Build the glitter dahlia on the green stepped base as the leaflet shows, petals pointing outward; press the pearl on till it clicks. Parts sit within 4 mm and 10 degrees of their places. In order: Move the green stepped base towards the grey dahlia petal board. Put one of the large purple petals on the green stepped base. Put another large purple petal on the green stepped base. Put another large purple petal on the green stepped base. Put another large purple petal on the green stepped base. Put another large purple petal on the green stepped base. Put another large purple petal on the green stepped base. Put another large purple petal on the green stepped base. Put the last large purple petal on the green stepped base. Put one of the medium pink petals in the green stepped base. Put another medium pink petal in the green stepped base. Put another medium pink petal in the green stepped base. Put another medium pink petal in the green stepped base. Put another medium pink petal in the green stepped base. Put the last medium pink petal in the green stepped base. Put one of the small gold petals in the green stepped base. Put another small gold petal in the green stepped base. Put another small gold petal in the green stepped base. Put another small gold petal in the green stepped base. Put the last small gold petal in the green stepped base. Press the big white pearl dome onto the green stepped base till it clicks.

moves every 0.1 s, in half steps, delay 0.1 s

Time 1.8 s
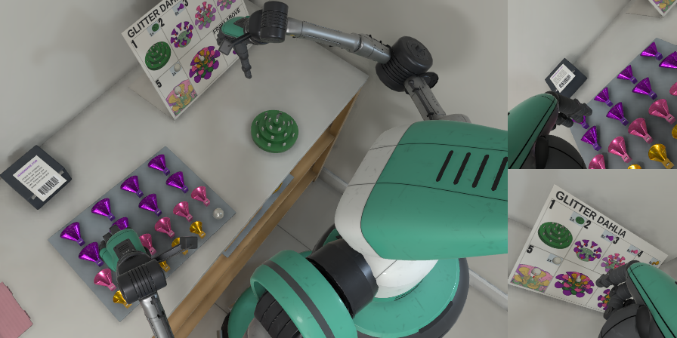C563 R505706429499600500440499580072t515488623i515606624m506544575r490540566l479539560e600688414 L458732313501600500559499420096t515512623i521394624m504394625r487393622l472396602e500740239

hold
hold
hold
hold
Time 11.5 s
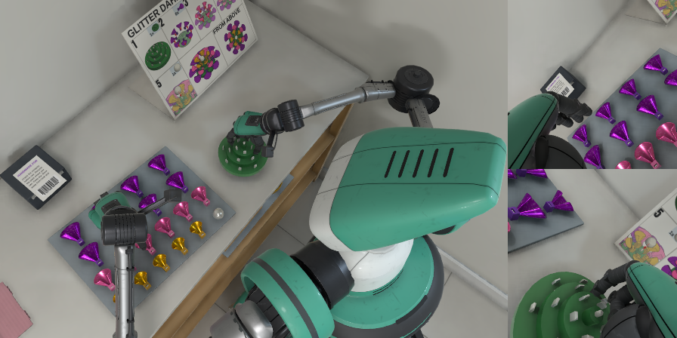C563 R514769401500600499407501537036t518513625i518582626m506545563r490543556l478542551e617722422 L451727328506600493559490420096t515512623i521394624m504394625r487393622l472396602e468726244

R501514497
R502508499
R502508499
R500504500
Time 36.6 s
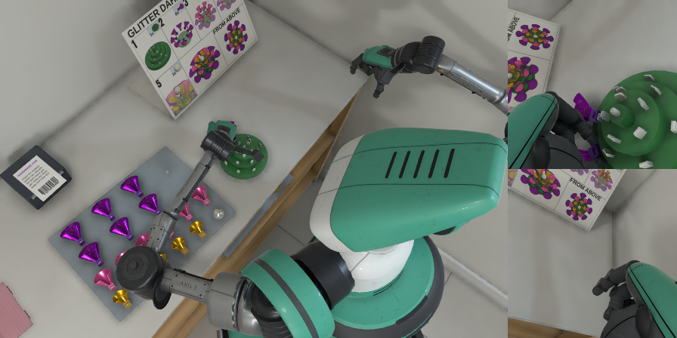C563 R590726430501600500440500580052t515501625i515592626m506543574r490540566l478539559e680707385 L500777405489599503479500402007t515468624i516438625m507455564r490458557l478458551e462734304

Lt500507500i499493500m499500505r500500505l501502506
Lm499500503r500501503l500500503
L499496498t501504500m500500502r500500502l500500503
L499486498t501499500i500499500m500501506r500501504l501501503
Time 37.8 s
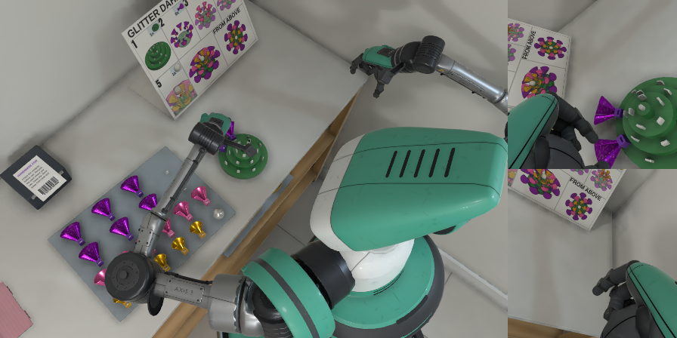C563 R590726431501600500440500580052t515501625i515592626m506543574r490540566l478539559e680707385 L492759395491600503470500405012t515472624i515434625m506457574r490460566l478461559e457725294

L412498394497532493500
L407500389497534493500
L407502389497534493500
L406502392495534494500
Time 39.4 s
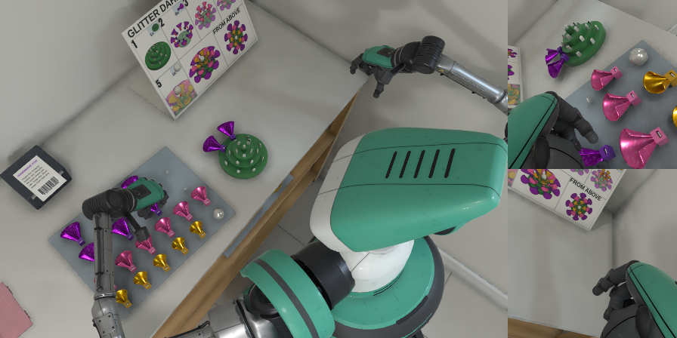C563 R590726430501600500440500580052t515501625i515592626m506543574r490540566l478539559e680706385 L457771354500600500432500427012t515472624i515434625m506457574r490460566l478461560e460718258

hold
L504508503500502500500
L505518506
L503528507500504500500
L503530505
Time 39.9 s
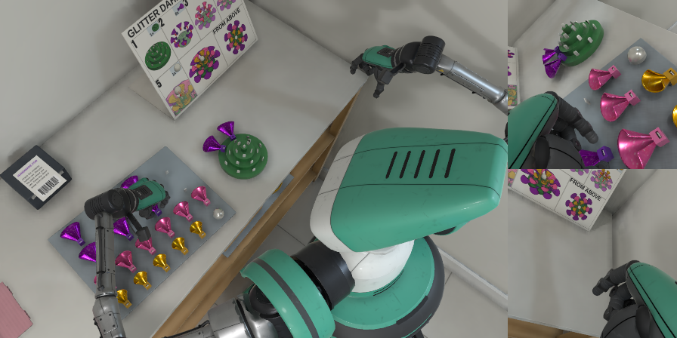C563 R590726430501600500440500580052t515501625i515592626m506543574r490540566l478539559e680706385 L458774355500600500431500428012t515472624i515434625m506457574r490460566l478461560e459719259

L502526504
L501518502
L500510500
hold
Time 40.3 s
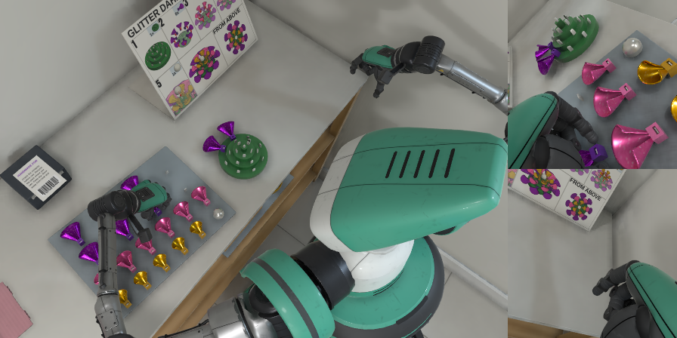C563 R590726430501600500440500580052t515501625i515592626m506543574r490540566l478539559e680706385 L458779355500600500430500428012t515472624i515434625m506457574r490460566l478461560e459721260

hold
hold
Lt500498500i500503500
Lt500495500i501505500
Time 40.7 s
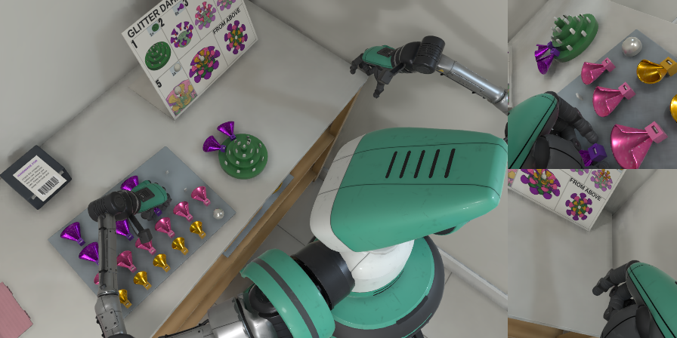C563 R590726430501600500440500580052t515501625i515592626m506543574r490540566l478539559e680706385 L458779355500600500430500428011t515472624i515434626m506457574r490460566l478461559e459721260

Li501505500
Lt500496500i501505500
Lt500497500i500505500
Lt500497500i500505500
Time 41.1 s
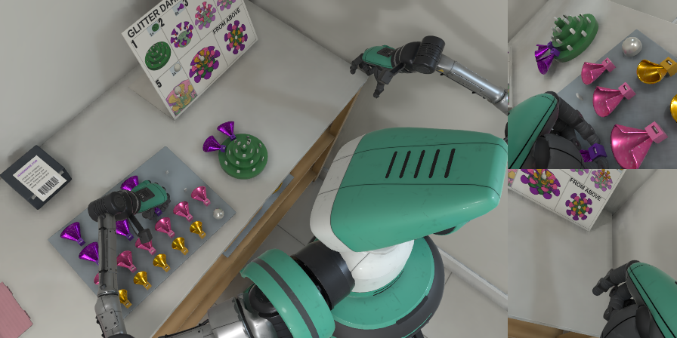C563 R590726430501600500440500580052t515501625i515592626m506543574r490540566l478539559e680706385 L458779355500600500430500428004t515467624i516440626m506457574r490460566l478461559e459721260

L500498500t500499500i500502499
L500488500t500495499i501506498m500500499r500500499l501500499
L500474500t501491497i502509497m500500497r500500497l501500497
L500454500t501489496i502511496
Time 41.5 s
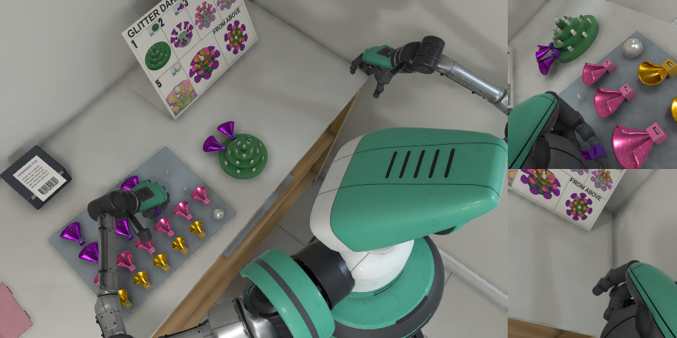C563 R590726431501600500440500580052t515501625i515592626m506543574r490540566l478539559e680706385 L458776355500600500430500428002t515466624i516442625m506457573r490460564l479461558e459720260

L502440499m500500497r500500497l501500497
L504432505500502500500t501489497i501511496m500500497r500500497l501500498
L513434514500508500500t501488497m500500497l500500498
L535448536500518500500m500500497r500500497l500500498
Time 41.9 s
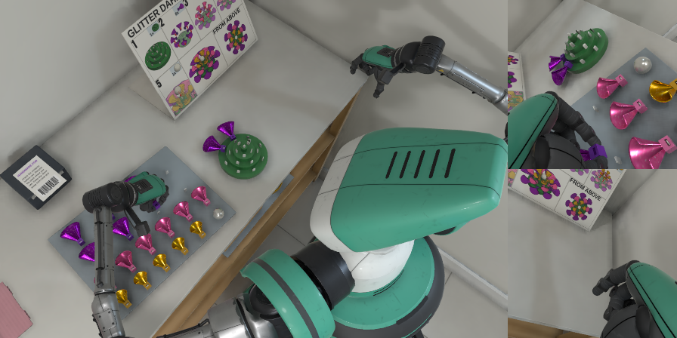C563 R590726430501600500440500580052t515501625i515592626m506543574r490540566l478539559e680706385 L459763356499600500429500430002t515466624i516442625m507457569r490460561l479461555e459718260

L559464558502528499500e483514568
L581480581503540501500m500500497r500499497l500499498e483522599
L595492597503548501500e489528627
L603500604503550501500m500500497r500499498l500499498e501530641
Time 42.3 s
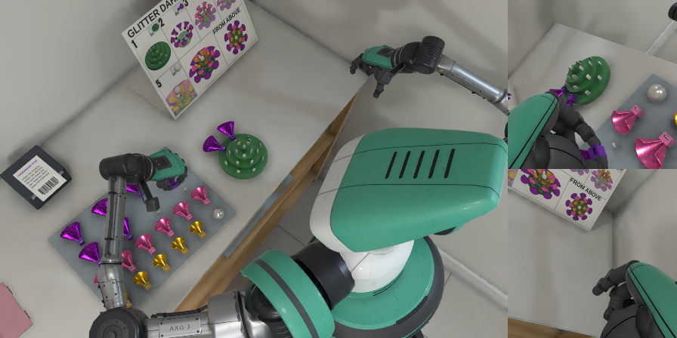C563 R590726430501600500440500580052t515501625i515592626m506543574r490540566l478539559e680707385 L475758371500600502413501451002t515466624i516442625m507456566r490459558l478460553e456723280

L604500606504550503500e516520645
L605500605505552502500e531512649
L605498605505552502500m500499499r500499499l500499499e546504649
L604498603504552500500e563496647
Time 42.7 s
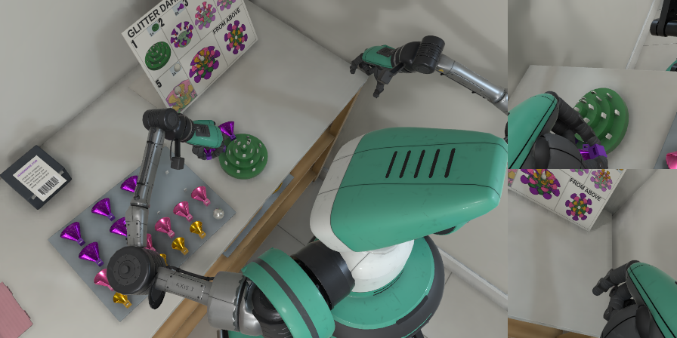C563 R590726430501600500440500580052t515501625i515592626m506543574r490540566l478539559e680706385 L496758393500600504401500486002t515466624i516442625m507456564r490459557l478459551e462726311

L602500602504550500500e578488640
L589506590506544499500e583484618
L572516572504536500500
L546528545504522500500
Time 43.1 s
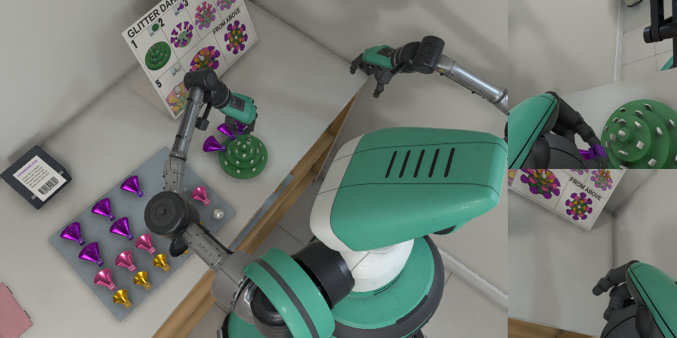C563 R590726431501600500440500580052t515501625i515592626m506543574r490540566l478539559e680706385 L515760412502600506402501518002t515466624i516442625m507455563r490458556l478458551e478723336

L524540522503512501500
L506544508503504501500
L501542502
L500534500
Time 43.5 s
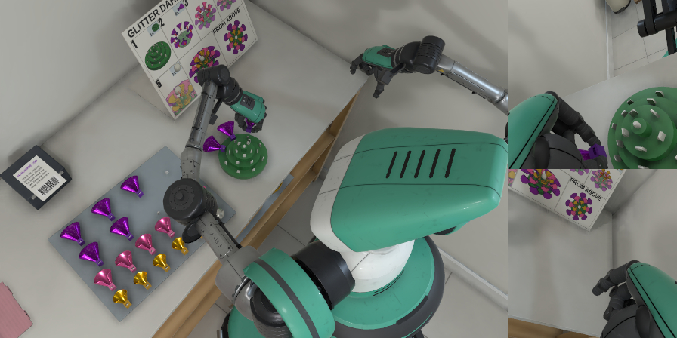C563 R590726430501600500440500580052t515501625i515592626m506543574r490540566l478539559e680706385 L518768415502600507403501523002t515466624i516442625m507455563r490458556l478458551e483726339

L499524498
L500512500
hold
hold
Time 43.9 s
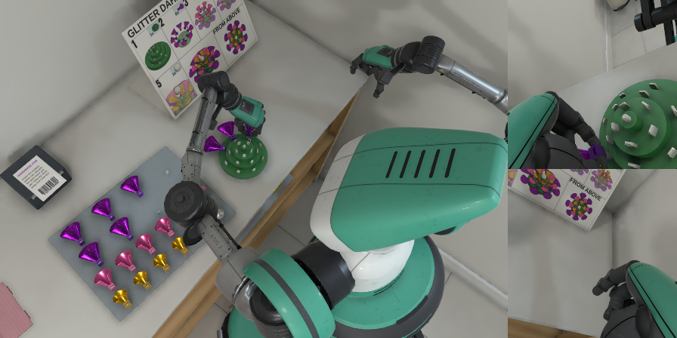C563 R590726431501600500440500580052t515501625i515592626m506543574r490540566l478539559e680706385 L518772415502600508403500523002t515466624i516442625m507455563r490458556l478458551e484727339

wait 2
L500500500
L500502500498500501500
L500504500
L500504500
L500506500
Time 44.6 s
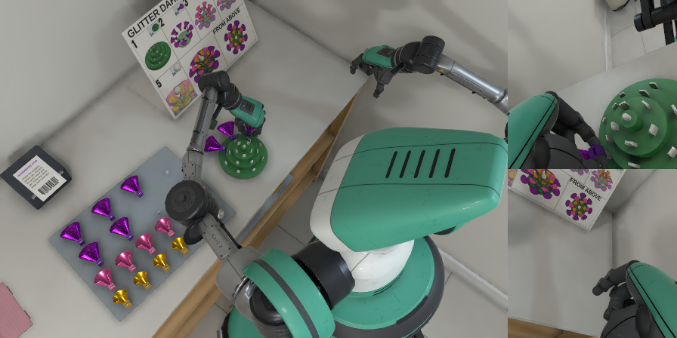C563 R590726431501600500440500580052t515501625i515592626m506543574r490540566l478539559e680706385 L518772415502600507403500523002t515466624i516442625m507455563r490458556l478458551e484727340

L500510500
L500514500
L500514500
L500514500
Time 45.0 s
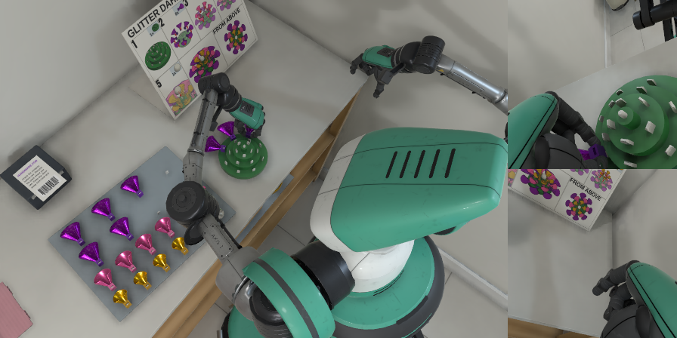C563 R590726431501600500440500580052t515501625i515592626m506543574r490540566l478539559e680706385 L518775415502600507403500523002t515466624i516442625m507455563r490458556l478458551e484728340

L501514497
L501510497
hold
hold
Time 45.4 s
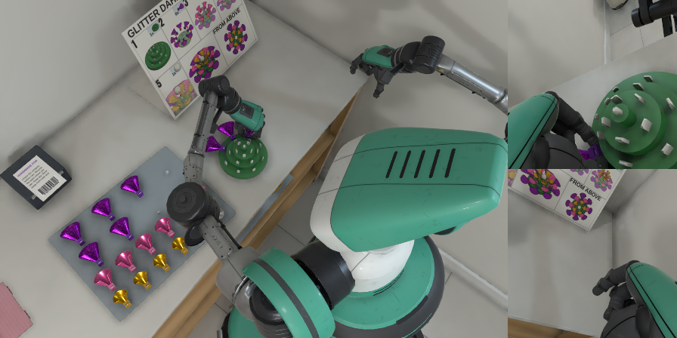C563 R590726430501600500440500580052t515501625i515592626m506543574r490540566l478539559e680706385 L518777415502600507403500523002t515466624i516442625m507455563r490458556l478458551e485729339

L500502500t501494498i501505498
Lt500499500i500500501
Lt500501500i500499500
Lt500501500i500498500
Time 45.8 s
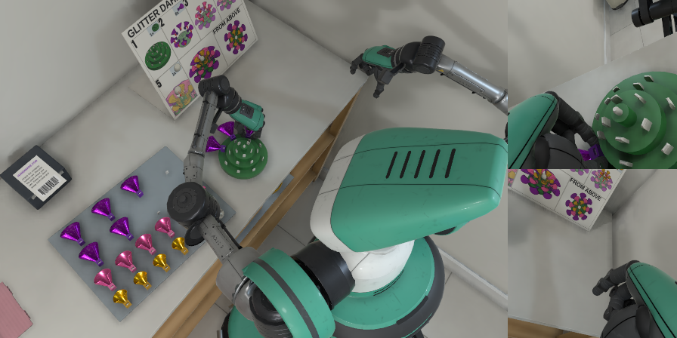C563 R590726430501600500440500580052t515501625i515592626m506543574r490540566l478539559e680706385 L518777415502600507403500523004t515468625i516442626m507456563r490458556l478458551e485729339

Lt500502500i499497500
Lt500503500i499497500
Lt500505500i499493500m500500502r500501504l500501503
Lt500505500i499492500m500501507
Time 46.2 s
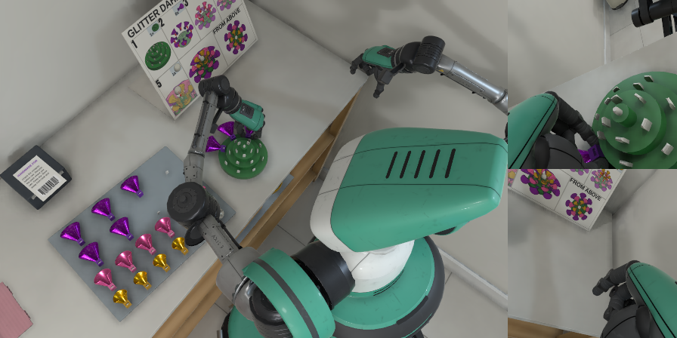C563 R590726430501600500440500580052t515501625i515592626m506543574r490540566l478539559e680706385 L518777415502600507403500523007t515470624i515439625m507456564r490458557l478459551e485729339

Lt500505500i499492500m500500505r500501507l501502506
Li499494500m500500503
L499496498t501503500m499500502r500500504l500500503
L499484498t500499500i500498500m499501505r500500503l500500503
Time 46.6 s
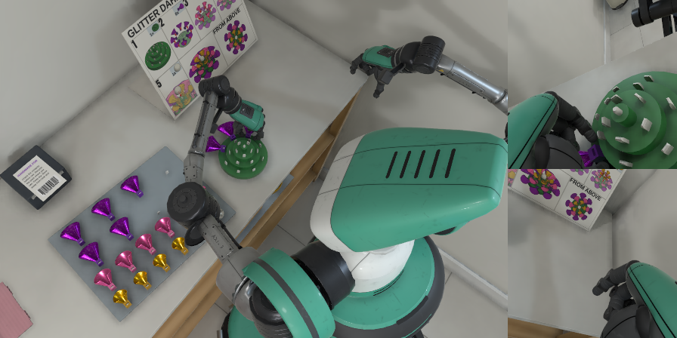C563 R590726431501600500440500580052t515501625i515592626m506543574r490540566l478539559e680706385 L518777415502600507403500523015t515474624i515431625m507456569r490459564l479461557e485729339

L500468500t501493499i501505500m500500504r500500501l500500501
L500452500t501488498i502510499m500500499r500500498l501500498
L497442499499498498500t500501500i500502500m500500502r500500501l501500501e489470501
L491438495500496500500t500501500i500499500m500500502r500500501
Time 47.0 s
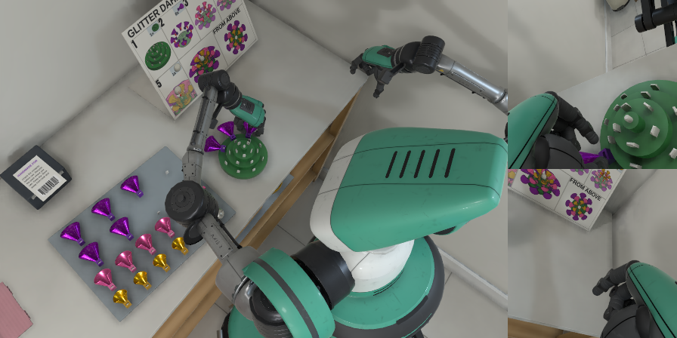C563 R590726431501600500440500580052t515501625i515592626m506543574r490540566l478539559e680706385 L518768415502600507403501523004t516466623i516437624m506457572r490460564l479461557e483725339

L477446484498490501500t499506501i499497501r500500502l500500502
L454458469497480499500
L426474451497470499500
L404488437497462499500
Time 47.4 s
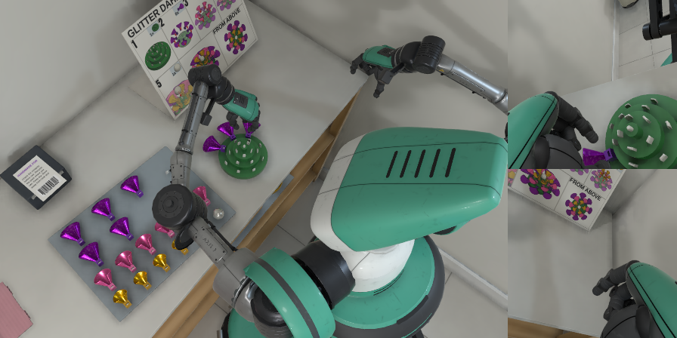C563 R590726431501600500440500580052t515501625i515592626m506543574r490540566l478539559e680706385 L509759409501600506400500510012t515472624i515434625m506457574r490460566l479461559e474724331

L393498429497458499500e429508397
L392500427496456500500e438502392
L392500427496456500500e449500393
L390500428496456500500e462500396
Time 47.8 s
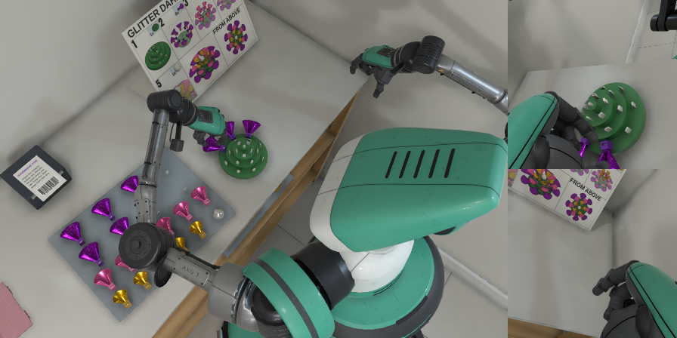C563 R590726430501600500440500580052t515501625i515592626m506543574r490540566l478539559e680706385 L486759395499600504402500479012t515472624i515434626m506457574r490460566l479461559e461725310

L390500428497456499500e470494399
L390500428496456497500
L390500426496456497500
L390498428497456499500
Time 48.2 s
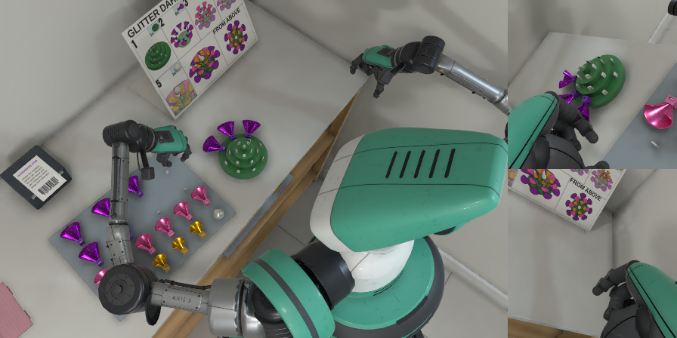C563 R590726430501600500440500580052t515501625i515592626m506543574r490540566l478539559e680706385 L463759380500600502414501449012t515472624i515434626m506457574r490460566l479461559e456724289

L402504434496460500500
L415510443497466499500
L438522459497476499500
L462532476498486501500e501494475
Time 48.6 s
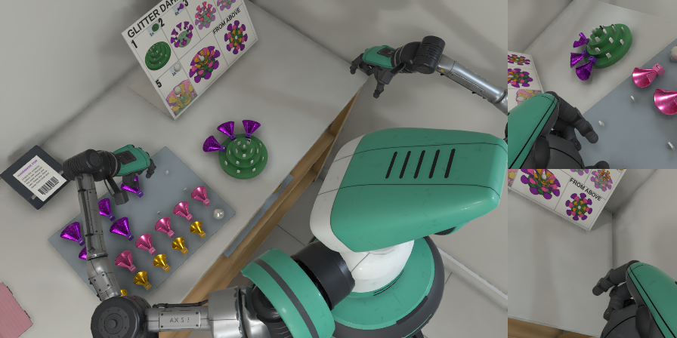C563 R590726430501600500440500580052t515501625i515592626m506543574r490540566l478539559e680706385 L446761368501600500429500429012t515472624i515434625m506457574r490460566l479461559e456722277

L484538490498494501500e501500488
L495538498
L500536500
L500526500
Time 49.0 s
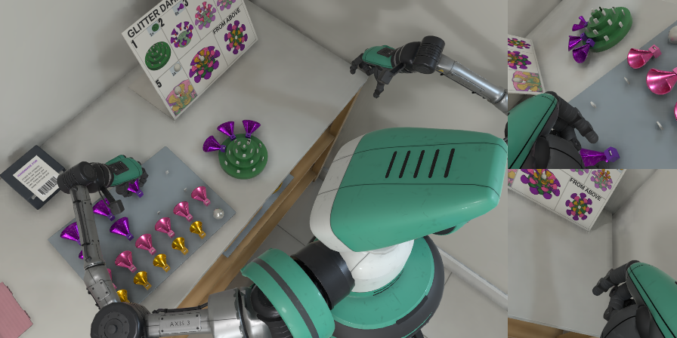C563 R590726431501600500440500580052t515501625i515592626m506543574r490540566l478539559e680707385 L443769367500600499431500427012t515472624i515434625m506457574r490460566l479461559e456723275

L502516499
hold
hold
L500500500
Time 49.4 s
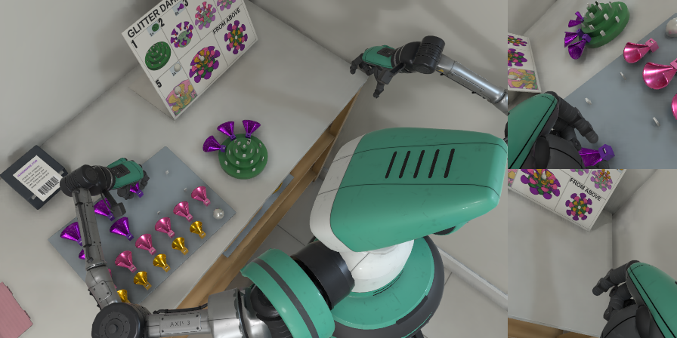C563 R590726431501600500440500580052t515501625i515592626m506543574r490540566l478539559e680707385 L444771367500600499431500428012t515472624i515434625m506457574r490460566l479461559e456724275

hold
L501504502
L503512505
L506522508502500499500
L506530508
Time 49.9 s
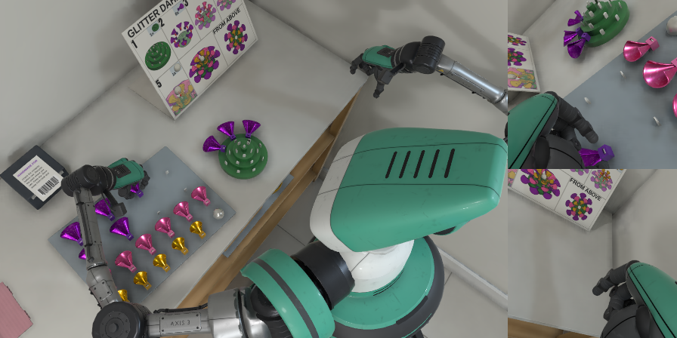C563 R590726430501600500440500580052t515501625i515592626m506543574r490540566l478539559e680707385 L444774368500600500431500427012t515472624i515434625m506457574r490460566l479461559e456725276

L504528505
L501522502501502502500
L500514500
hold
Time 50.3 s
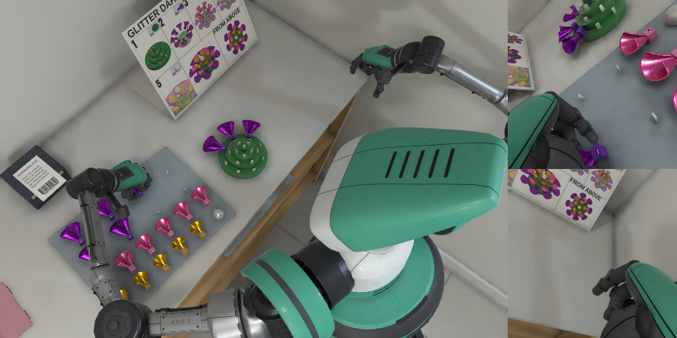C563 R590726430501600500440500580052t515501625i515592626m506543574r490540566l478539559e680707385 L445778368500600500431500428012t515472624i515434625m506457574r490460566l479461559e457727276

hold
hold
hold
Lt500497500i500504500
Lt500495500i500505500
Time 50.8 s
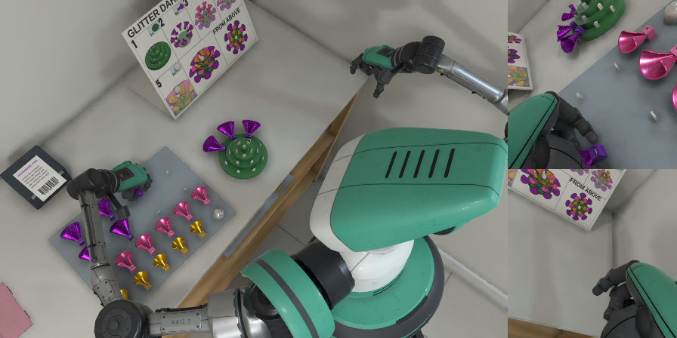C563 R590726431501600500440500580052t515501625i515592626m506543574r490540566l478539559e680707385 L445779368500600500430500428012t515472624i515434626m506457574r490460566l479461559e457727276

Li500506500
Lt500496500i501506500
Lt500497500i501506500
Lt500499500
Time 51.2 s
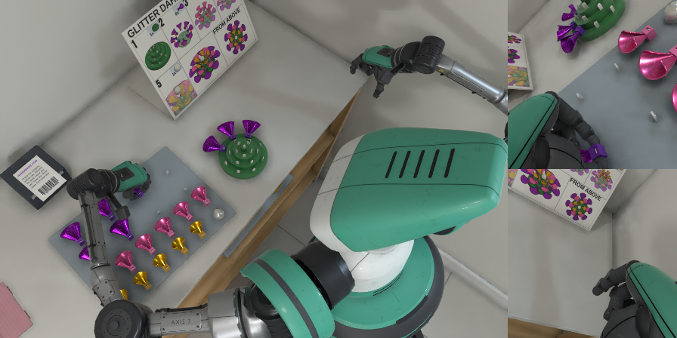C563 R590726431501600500440500580052t515501625i515592626m506543574r490540566l478539559e680707385 L445779368500600500430500428004t515467624i516440626m506457574r490460566l479461559e457727276

Lt500497499i500505498
Lt501492498i501508497m500500497r500500497l500500498
L500498500t501489496i502511495
L500486500i502510496m500500497r500500497l501500497
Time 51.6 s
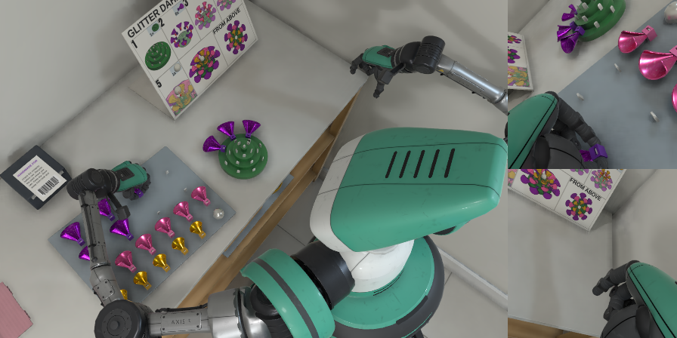C563 R590726431501600500440500580052t515501625i515592626m506543574r490540566l478539559e680707385 L445779368500600500430500428002t515467624i516442626m506456573r490460564l479461558e457727276

L500470500t501489496i502511496m500500497r500500497
L499452498t501489497m500500497l501499498
L502440499500498500500m500500497r499500497l500500498
L506432504500494500500m500500497l500500498
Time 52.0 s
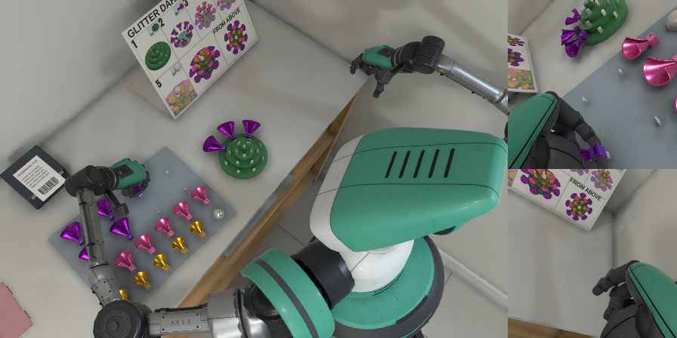C563 R590726431501600500440500580052t515501625i515592626m506543574r490540566l478539559e680707385 L445772368500600500431500428002t515466624i516442625m507456569r491460561l479460556e456724276

L517436507500488500500m500500497r500500497l500500498
L543448520500472500500e499478479
L570464531501454502500m500500497r500499498l500499498
L592480540502440504500
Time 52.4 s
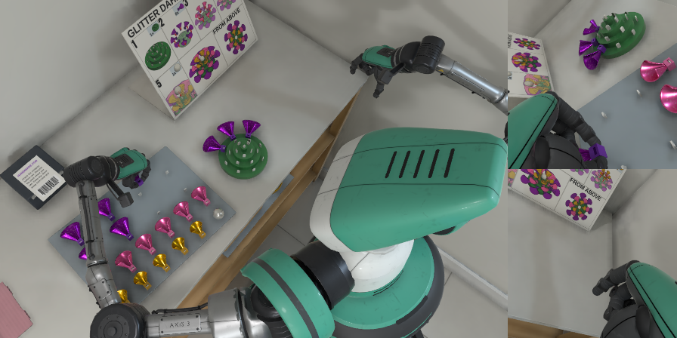C563 R590726430501600500440500580052t515501625i515592626m506543574r490540566l478539559e680707385 L450760371499600500442500419002t515466624i516442625m507456566r490460558l479460553e456720273

L606492545504432503500
L614500548504428503500t502489497m500499498r500499499l500499499
L614500550502426504500
L616498553502424504500
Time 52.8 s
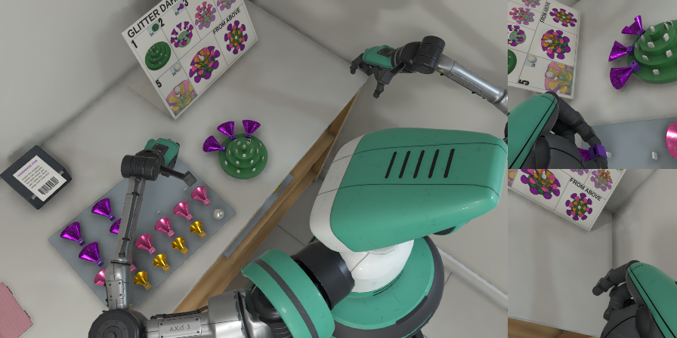C563 R590726430501600500440500580052t515501625i515592626m506543574r490540566l478539559e680707385 L472759380496600499486499401002t515466624i516442625m507455563r490459557l478459552e456721276

L618498557502420504500r499499499
L609504552502426504500
L592512545500436504500
L565524529499456503500
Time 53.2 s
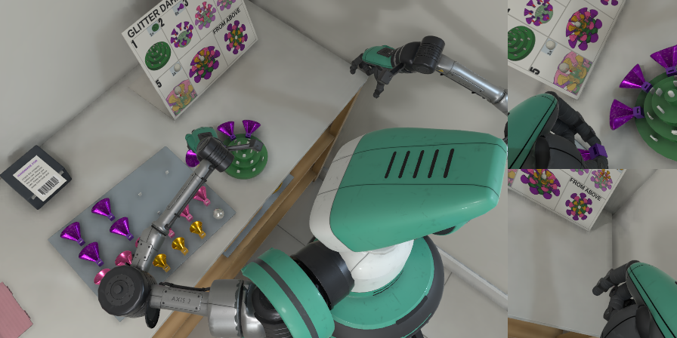C563 R590726431501600500440500580052t515501625i515592626m506543574r490540566l478539559e680707385 L495759391494600498538500408002t516466624i516442625m507455562r490458556l478458551e459727303

L536536514499474503500
L512544503
L503546501
L500538500
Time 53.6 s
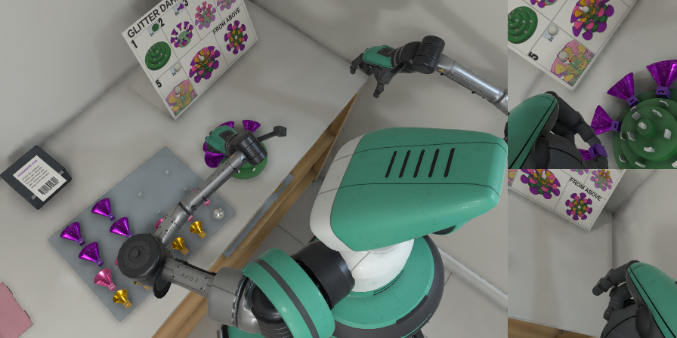C563 R590726430501600500440500580052t515501625i515592626m506543574r490540566l478539559e680707385 L501766393493600496553500415002t516466624i516442625m507455562r490458556l478458551e462731309

L502528499
L500516500
hold
hold
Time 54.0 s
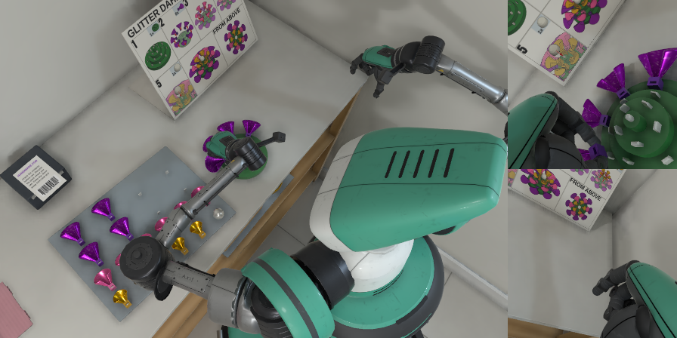C563 R590726431501600500440500580052t515501625i515592626m506543574r490540566l478539559e680707385 L501772394493600496553500415002t516466624i516442625m507455562r490458556l478458551e463733308

hold
L502500499
L502502499
L502506499
L500506500
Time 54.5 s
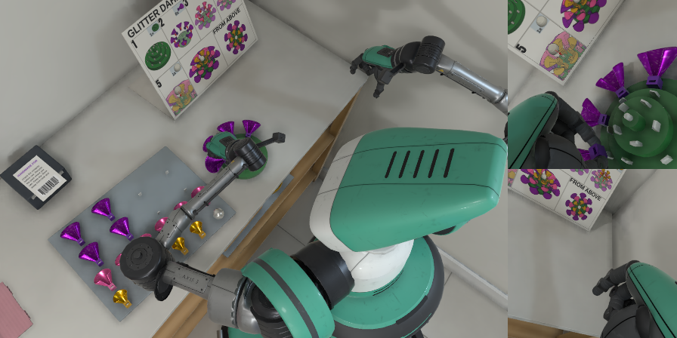C563 R590726431501600500440500580052t515501625i515592626m506543574r490540566l478539559e680707385 L502772393493600496553500415002t516466624i516442625m507455562r490458556l478458551e463733308

L500508500
L500510500
L500512500
L500514500
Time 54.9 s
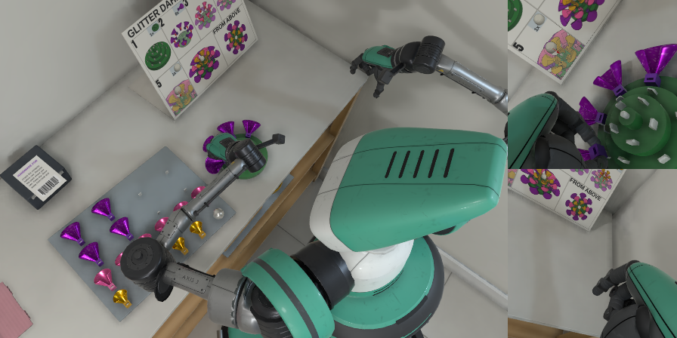C563 R590726431501600500440500580052t515501625i515592626m506543574r490540566l478539559e680707385 L502774394493600496553500415002t516466624i516442625m507455562r490458556l478458551e463734308

L499516498
L499516498
hold
hold
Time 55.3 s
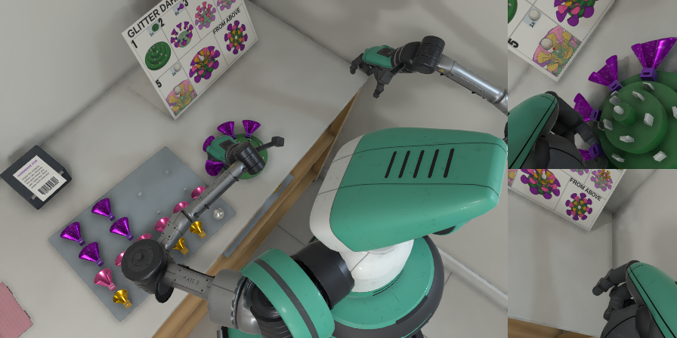C563 R590726430501600500440500580052t515501625i515592626m506543574r490540566l478539559e680707385 L501777393493600496553500415002t516466624i516443625m507455562r490458556l478458551e463735308

hold
Lt501492498i501508498
Lt500497499i500503499
Lt500501500i500499500
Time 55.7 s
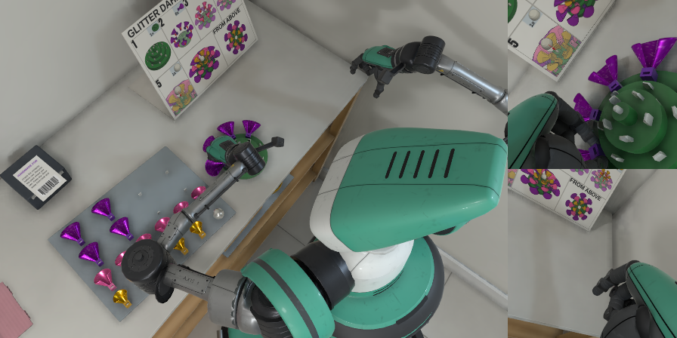C563 R590726430501600500440500580052t515501625i515592626m506543574r490540566l478539559e680707385 L501777393493600496553500415003t516466624i516442625m507455562r490458556l478458551e463735308

Lt500501500i500499500
Lt500502500i500498500
Lt500503500i500497500
Lt500505500i499494500m500500502r500501501l500501501
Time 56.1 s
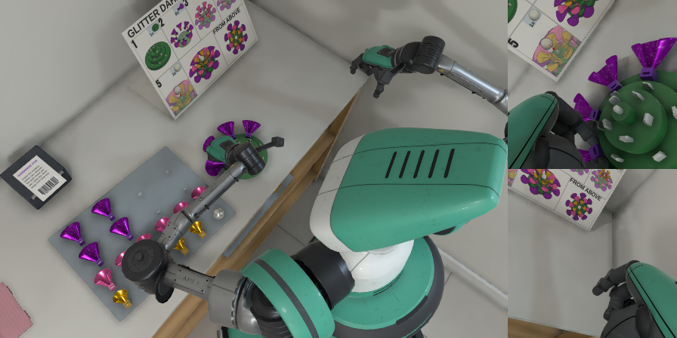C563 R590726430501600500440500580052t515501625i515592626m506543574r490540566l478539559e680707385 L502777393493600496553500415005t515468624i516441625m507455562r490458556l478458551e463735308

Lt500506500i499493500m500503504r501503503l500500503
Lt500506500i499492500m500500505r500501506l501502505
Lt500505501m500502505r500501505l500501503
L500500500i499496501m499500507l501502503
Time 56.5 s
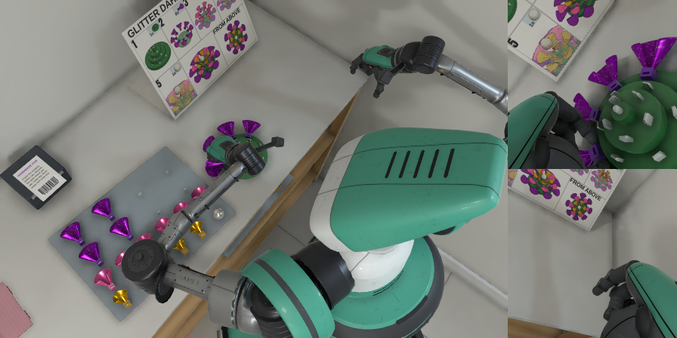C563 R590726430501600500440500580052t515501625i515592626m506543574r490540566l478539559e680707385 L501777393493600496553500415012t515472624i515434625m507456567r490460561l478460555e463735308

L500492500t500501501m499500507r500500505l501501504
L502478499t500495499i501505499m500499503r500500503l501500503e497486504
L500458500t501489497i502511497m500499498r500499499l500499499e496478506
L499444498t501488497i502512497m500500497r500500497l501500497e494474507
